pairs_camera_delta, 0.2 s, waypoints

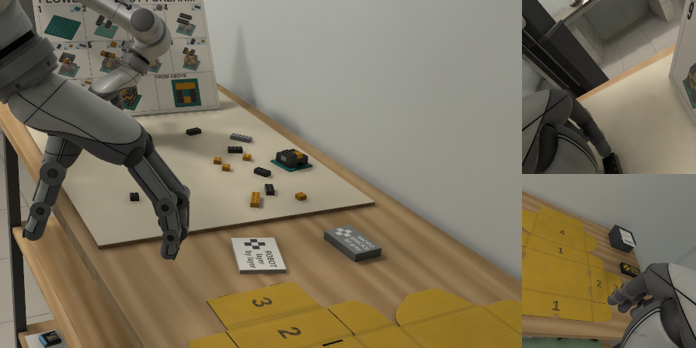R -142 49 672, -8 92 39, 100 8 2, 104, tips 9 -10 133, 25 112 135, 7 113 135, -11 113 131. L -346 -96 1640, -10 92 37, 73 -19 66, 13, tips 16 -30 122, 18 -71 124, 7 -47 77, -11 -44 69. Base. Camera 598, 8 -92 -39

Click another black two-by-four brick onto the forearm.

R: position x=+0 y=+0 z=+0 rotation rx=+0.0 ry=+0.0 rz=+0.0 | L: position x=+2 y=-11 z=-5 rotation rx=+0.0 ry=-0.2 rz=-0.1 grip=-13 thumb thumb_x=+1 thumb_y=-7 thumb_z=-2 index index_x=+1 index_y=+6 index_z=-2 middle middle_x=+0 middle_y=+0 middle_z=-3 ring ring_x=+0 ring_y=+0 ring_z=-3
